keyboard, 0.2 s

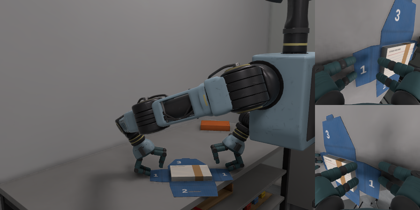R 243 482 1141, -50 86 -1, 86 50 1, 38, tips 19 -26 111, 19 28 113, -19 31 114, -19 -26 111. L -8 482 1108, 50 87 0, 87 -50 1, 40, tips 19 26 110, 19 -30 114, -19 -30 114, -19 26 111. Base. Camera 496, 0 20 98, 100 1 0

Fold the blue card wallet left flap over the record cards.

R> a3 r12 j5 x1 index 0 -2 -1 L> d3 r11 l6 x2 index 0 2 -1 middle 0 1 -1
